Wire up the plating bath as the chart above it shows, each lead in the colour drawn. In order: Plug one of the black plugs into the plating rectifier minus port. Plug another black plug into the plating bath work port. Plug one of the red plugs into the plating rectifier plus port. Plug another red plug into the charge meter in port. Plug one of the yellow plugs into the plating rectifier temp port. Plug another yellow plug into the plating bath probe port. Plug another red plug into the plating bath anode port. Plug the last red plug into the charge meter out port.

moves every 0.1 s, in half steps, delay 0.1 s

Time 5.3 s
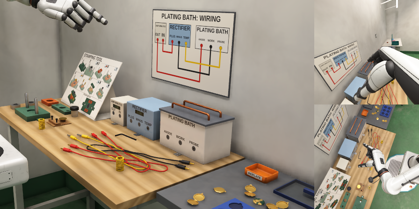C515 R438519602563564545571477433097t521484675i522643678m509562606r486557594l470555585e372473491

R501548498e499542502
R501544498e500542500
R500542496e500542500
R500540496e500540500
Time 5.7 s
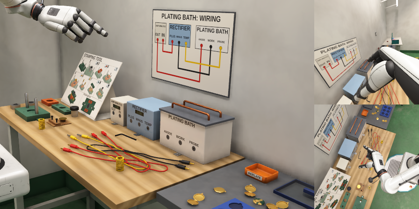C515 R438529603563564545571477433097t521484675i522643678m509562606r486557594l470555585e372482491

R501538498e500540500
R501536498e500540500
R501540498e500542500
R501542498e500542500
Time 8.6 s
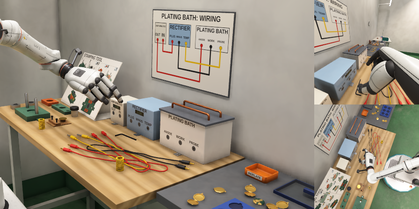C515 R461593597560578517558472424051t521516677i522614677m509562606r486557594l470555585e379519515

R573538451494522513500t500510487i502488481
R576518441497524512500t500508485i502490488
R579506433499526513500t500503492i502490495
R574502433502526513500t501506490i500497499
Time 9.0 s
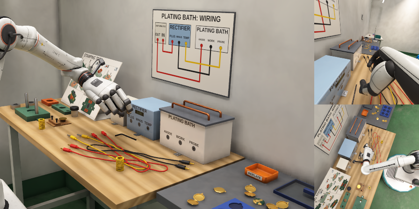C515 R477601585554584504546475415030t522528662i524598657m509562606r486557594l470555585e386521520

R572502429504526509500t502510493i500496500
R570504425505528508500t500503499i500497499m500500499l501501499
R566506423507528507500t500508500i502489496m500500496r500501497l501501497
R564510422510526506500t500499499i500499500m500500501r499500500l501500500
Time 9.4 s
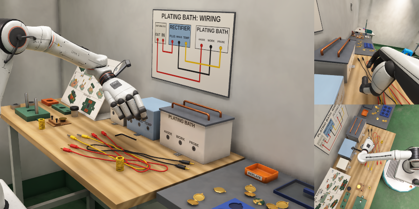C515 R493602570547588497530481406021t523535657i524593656m509562605r486557594l470555584e394523519

R560522422510526504500t501500497m500500502r500500501l500500501
R555534423511524502500t501500498
R550546427511522502500t501505498i500497499m500500499r500501500
R545552427512522500500t501504500i500501500m500501500
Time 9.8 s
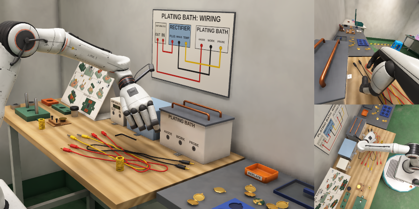C515 R506608553543590496512490401019t524537655i524593656m509562606r486557594l470556585e402525517

R544548429512522500500i500501500
R538536434510520499500m500500501
R528520447507516500500r500499500
R517506466506510499500
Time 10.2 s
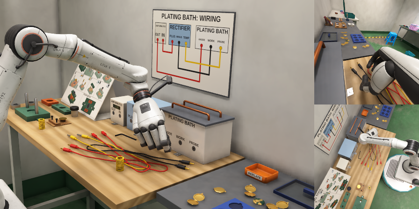C515 R516619538542591497496498400016t524540655i524593656m509562606r486558593l470556585e408527515

R505500484
hold
R498498499
hold
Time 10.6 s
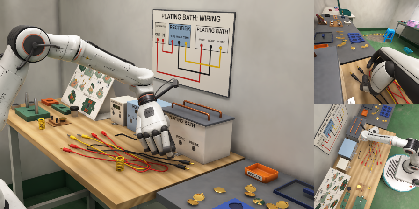C515 R517619535542591497493500400016t524540655i524593656m509562606r486557594l470556585e408527514

hold
hold
R497496501
R496496500
hold
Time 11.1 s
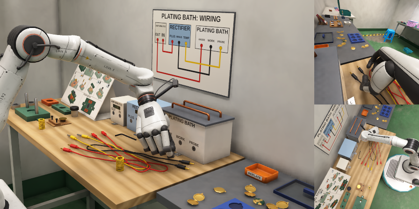C515 R517619535542591497493500400016t524540655i524593656m509562606r486557594l470556585e408527514

hold
hold
R505504496
R512510491
R521520489
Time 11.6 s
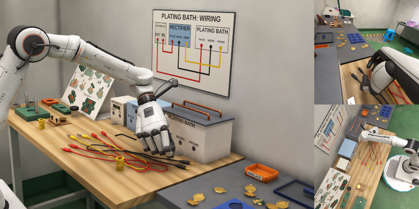C515 R518619535542591497493500400016t524540655i524593656m509562606r486557594l470556585e409527515

R525526490500502500500
R521528489
R511528490
R503520495
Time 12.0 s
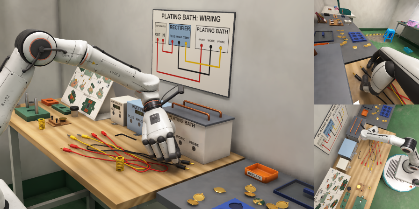C515 R523626533542591497492500400016t524540655i524593656m509562606r486557594l470556585e414530516

R501512498
hold
hold
R499504497
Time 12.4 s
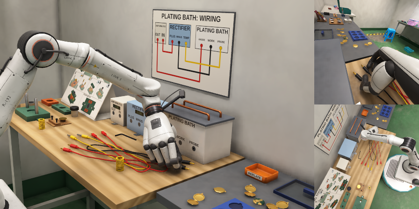C515 R523628532542591497492500400015t524541655i524593656m509562606r486557594l470556585e414531516

R499506497
R499508497
R498506499t500499500
hold
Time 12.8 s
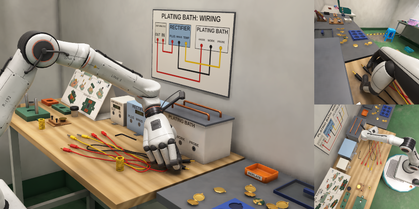C515 R523629532542591497493500400015t524541654i524593656m509562606r486557594l470556585e415531516

hold
hold
Rt499498501
Rt500501501i500498501
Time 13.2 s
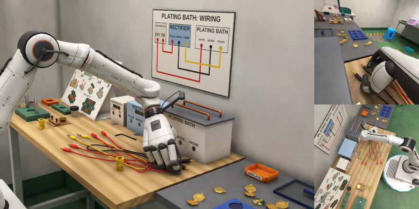C515 R523629532542591497493500400015t524541654i525593656m509562606r486557594l470556585e415531516

R500502496t500504501i500496501
R501504491i500495500
R503504492t500504500i500495500
R500504496i501495500
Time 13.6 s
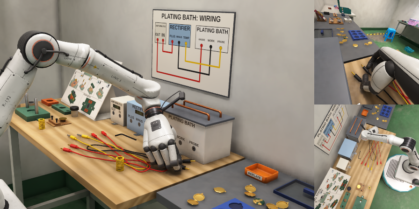C515 R523629531542591497493500400010t525544654i525588656m509561606r486557594l470556585e415531516

hold
Rt499502500i500496500
R499502497t499503500i500496500
Ri500496500
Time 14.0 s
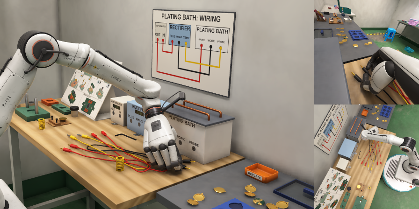C515 R523629531542591497493500400005t525547654i525584656m509561606r486557594l470556585e415531516

Rt500503501i501496501
Rt500499500i500499500
Rt501508497i502492496m500500498r500501498l500500498
R499502497t502518492i503483490m500499495r500500496l501500496
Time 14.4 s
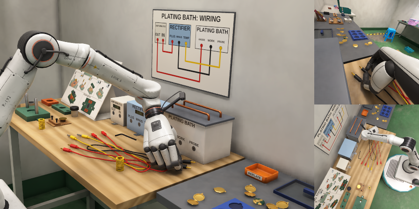C515 R523629531542591497493500400002t525548654i526581657m509561605r486557594l470556585e415531516

Rt503525488i505478486r500500496
Rm500500495r500500496l501501496
Ri504480488m500500495r500500496l501501496
R498498499i504479488r500501496
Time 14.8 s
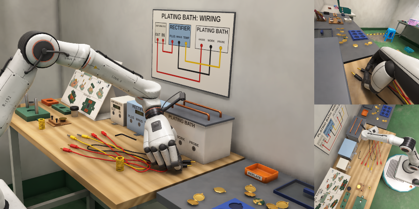C515 R523630531542591497493500400000t524552653i526578655m509561599r486557588l470556580e415531516

R498492499t504523489m500500496r500501496l500501497
R496482502500498500500i504478487m500500496r500501496l500501497
R489466510501494503500t503520490i503481489m500500496r499501496l500501497
R480452521500490507500t503516492i503484491m500500496r499501496l500501497
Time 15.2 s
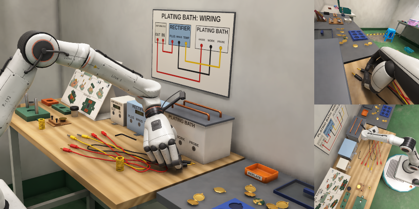C515 R523627532541591497494500400000t524552654i527578656m509561594r486558583l470558575e413529515

R470444533500486514500t502512495i502488494m500501496r499501496l500501497
R461442549500482519500r500502497
R453452558499480521500t503515493i503486492m500502498l500501498
R447460566498480522500t504518491i504483490m500502499r500502499l500501500
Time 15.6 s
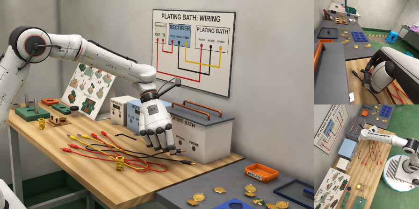C515 R515616540531595501505500400000t523552654i526578657m509562589r486559579l469559572e407526515

R442468570496478521500t504520490i504481488r499502500
R441476572497478520500t504522488i504479486
R440482574499478513500t505524487i505477485
R439486575499478509500
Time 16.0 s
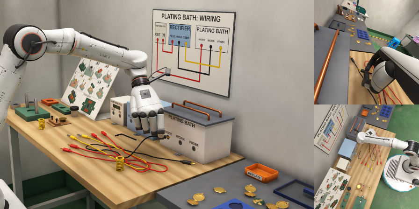C515 R502610556517599503521499402000t523552654i527578657m509564588r485561579l468560572e403526518

R438490574501478503500
R439494573502480497500t504522488i504479486
R438500574505480491500i504480487
R438504577508478486500i504479486
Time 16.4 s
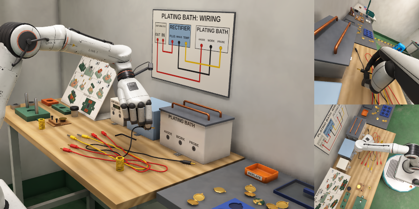C515 R488608573516599505537499407000t523552654i526578657m509564589r485561579l468560572e396524520

R440510574509478485500t504520490i504481488
R441518572512478484500t504522488i504479486
R450526566511480486500t505524487i505477485
R460532557510482487500
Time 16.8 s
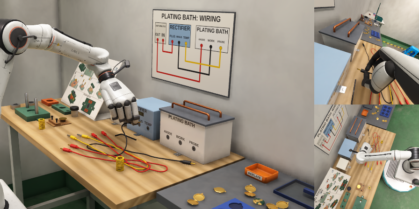C515 R476611591526595515552499414000t523552654i526578657m509564589r485561579l468560572e389522521

R473532544510486492500
R484532530508490495500
R493524515504494498500
R500514504t505523488i505479486
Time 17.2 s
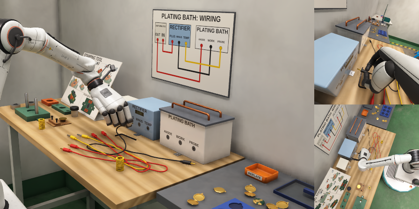C515 R471618600530593522559499420000t523552654i526578657m509564589r485561579l468560572e388523523

R500504500502498501500t504520490i504481488
R501500498t503516492i503484491m500501498r500501498l500500499
Rt503512494i503488493l500500498
Rt502511495i500489494m500500499r500501499l501500499
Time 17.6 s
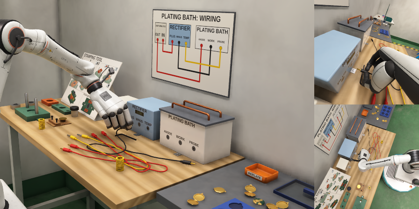C515 R471620601530593522560500420000t524552655i531578657m509564587r485561578l468560572e388523523

Rm500500501
hold
R500498496
hold
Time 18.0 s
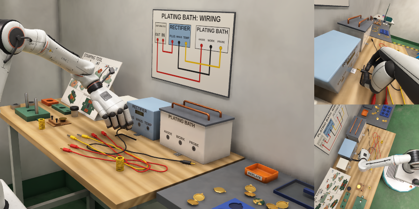C515 R471620601530593523560500420000t523552655i526578657m509565588r486562578l468560571e388523523

Rt503511495m500499501r500500501l501499501
hold
hold
R515496502497502505500
R529496506495504509500
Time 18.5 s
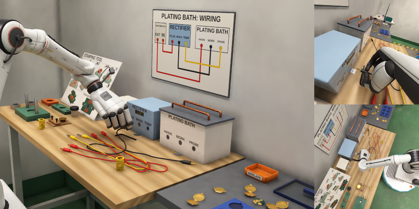C515 R472619601529593521560500420000t523552655i526578657m509564589r486562579l469559572e389524524

R526498507496504507500
R515500507
R509498505
R508498503
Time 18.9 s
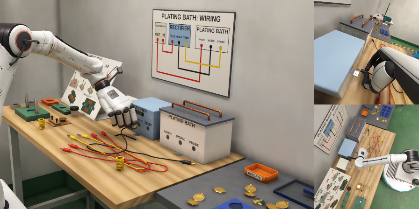C515 R476620603526595519558500419000t523552655i526578657m509564589r486562579l469559572e392526528

R508496503501500498500
R509496505
R510498506
R512500507
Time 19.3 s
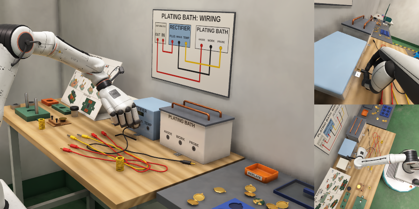C515 R478619604527594519558500419000t523552655i526578657m509564589r486562579l469559572e393527529

Rt504514493i503487492
R504498500t504516492i503484490
Rt504519490i503482488
Rt504521489i501480486
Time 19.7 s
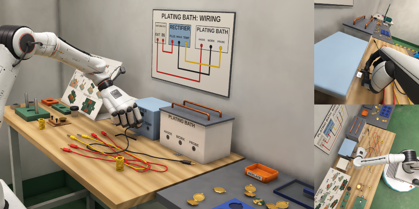C515 R479620605527594519558500419000t524552654i532578657m509564589r486562579l469559572e393528530

Rt505523487i500478484
Rt506522488i502478485
Rt506518491i503482489m500501499r499500499l500501500
R499498494t506520490i504481488m500501500
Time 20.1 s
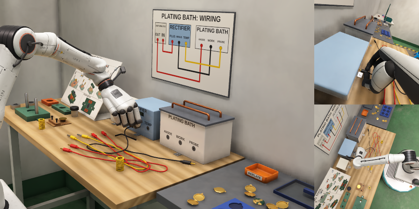C515 R479620605527594519559500419000t523552654i527577657m509564589r486562579l469559572e393528530

Rt506523488i504479486
R500498496t507524486i505477484l501500500
R503498499
R504498500t504518491i503483489
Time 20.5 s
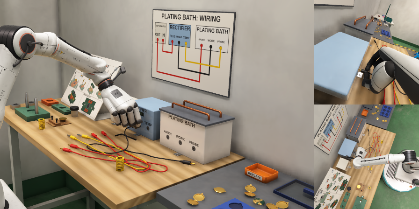C515 R479620606527594519559500419000t522552654i526577657m509565589r485561579l468560572e393528530

Rt501505498i501495497l500500501
R502498497t500499500i500501500l499500500
R494500491t500498500l500501500
R486502484t503506498i500495497m500497516r501496515l503496512
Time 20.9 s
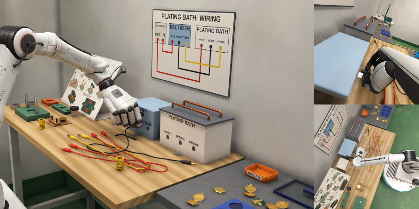C515 R479620605527594519558500419000t523550655i527578657m509565589r485561579l467560572e393528530

R483502482t503516493i502486492m500497513r501496512l503496510
R483502485t503514494i502488494m500499506r500498506l502498505
Rm500500496r500500496l501501497
R498496496t502512494i502490495
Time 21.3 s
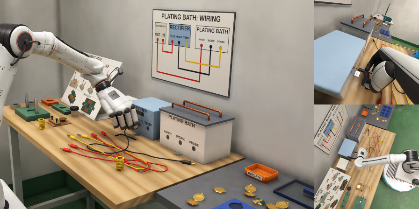C515 R476621603527594519558500419000t524553654i527575655m509562598r486558588l470557579e392526528

Rt502513494i502489494m500500496r500501496l500501497
R503496499t502512495i502490495m500500496r500501496l500501497
R503494499m500500496r500501496l500501497
R503492502m500501496r500501496l500501497
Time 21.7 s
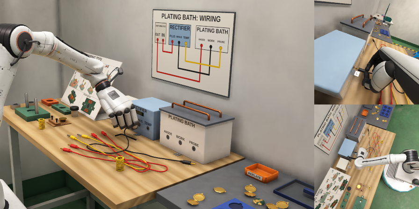C515 R477620603527595519558500419000t523554655i527575656m510562593r486558583l469558575e392527528

R505492503t503514493i502487493l500501497
R510496506t503513493i502488493m500501497r499502498
R515498509t503516492i503486492m500501498
R518496513t504518491i503484491r499502499
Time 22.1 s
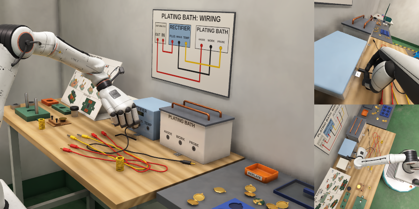C515 R478620604526595519558500419000t522554655i526575656m510563589r486560580l469559573e393528530

R518494513t504518490i503483490
R516496512t505519490i504482490m500500501
Ri503481489r500500501l501500501
Rt505520489m500500502
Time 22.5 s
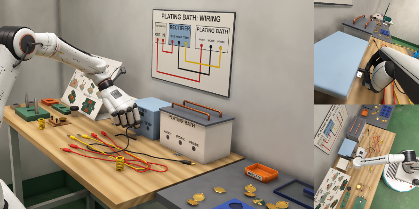C515 R479620605527595519557500418000t521554655i526576656m510563590r485561580l469559573e394529531

Ri504481488
Rt506521489i504480488
R514494508
R508496503t505517491i503483490m500500499r500500499l500500499
R501496498t505513493i503487493m500501498r500501498
R495496492t504511495i502489495
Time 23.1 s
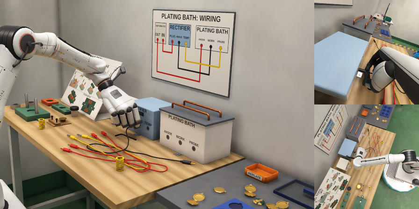C515 R479620605527594519558500418000t522554655i528576657m510564591r486561580l469559573e393528530

R492496490t503510495i500490495
R492496490t501505497i498495496m500499504r500499502l501499502
R492496490t500503498i499499498m499499508r500498505l501497508
R490496489t500495499i499509499m499497512r500496512l501498508
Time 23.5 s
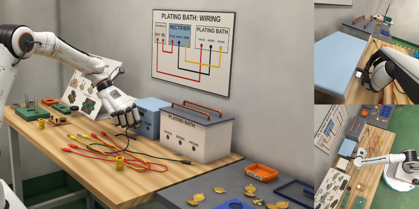C515 R478620604527594519558500419000t525553656i528575657m510564592r486560581l469559573e392527529

R490494489t499489499i497517500m499500509r500498507l501499505
R490494489t500488500m500500508l500500502
R488494488t500493500i498507500m500500503r500500503l500500502
R489496491t500498500m500500502
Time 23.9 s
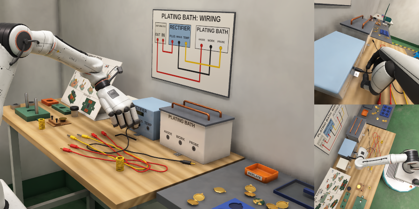C515 R476619602527594519558500419013t525543655i525591656m509562604r486558589l469557580e391525527

R493496493m500500501r500500503l501500502
R496496495t500501500r500500502l501500502
hold
Rl500499501
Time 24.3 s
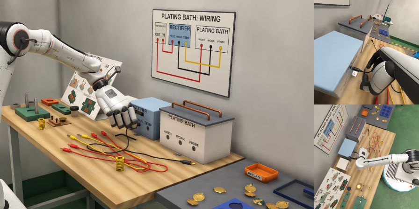C515 R474618601527594519558500419013t524543655i525591656m509562605r486557594l469556584e390525526

hold
R499496497l501499501
R501490494
R506480490499502502500
R515470479497504505500
R527462467494506510500
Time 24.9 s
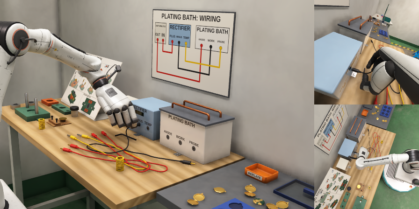C515 R475616600526595518558500418013t524543655i525591656m509562605r486557594l470555585e391525525

R541460453489508517500
R552466443487510520500
R557476434486510522500
R560486429486510522500
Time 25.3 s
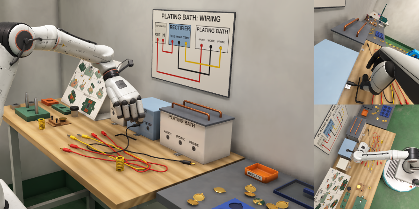C515 R484608589514599509552500415013t524543655i525591656m509562605r486557594l470555585e397526525

R564494427488512519500
R564500427491512511500
R563504424496512502500
R558508425501512494500
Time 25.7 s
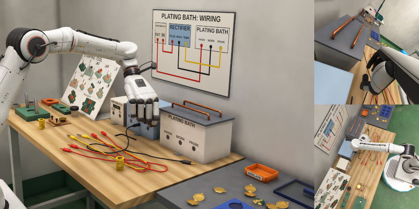C515 R497608573502600501545500411013t524543655i525591656m509562605r486557594l470555585e407530524

R557512427505512484500
R555516430508510476500
R549518436511510471500
R546522437512510470500
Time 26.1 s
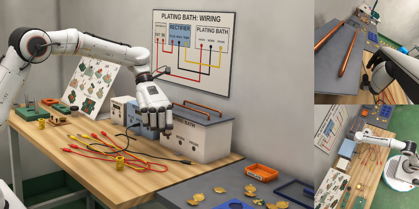C515 R511611557514599505537500407013t525543655i525591656m509562605r486557594l470555585e406527517

R543526442510510469500
R540530447509510470500
R533530457508508476500
R527528465505506484500
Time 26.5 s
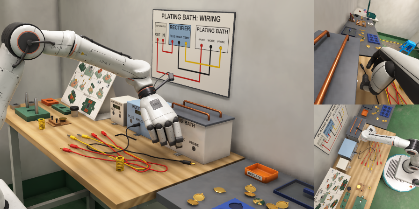C515 R521617546534593511531500405013t524543655i525591656m509562605r486557594l470555585e405525512

R515520479502504489500
R506512490
R500504496
hold
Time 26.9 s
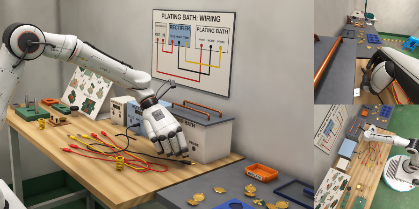C515 R525621542540591512528500404013t524543655i525591656m509562605r486557594l470555585e406525512

R498498499
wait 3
R497498501
hold
hold
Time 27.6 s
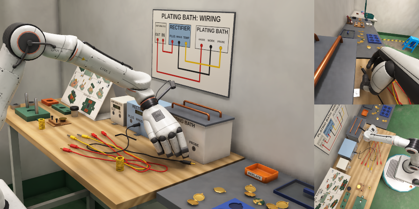C515 R525621542540591512528500404013t524543655i525591656m509562605r486557594l470555585e406525512

hold
R503504495500504500500
R507512493500510500500
R512520491500512500500
R514526490500512500500
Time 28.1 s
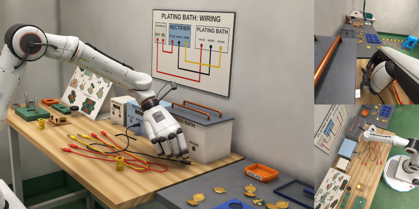C515 R526623541541591510524500403013t524543655i525591656m509562605r486557594l470555585e409527514

R511526490501508498500
R506524494t500502500i500498500
R502518497t500504500i500495500
R501510498500500500500t500504500
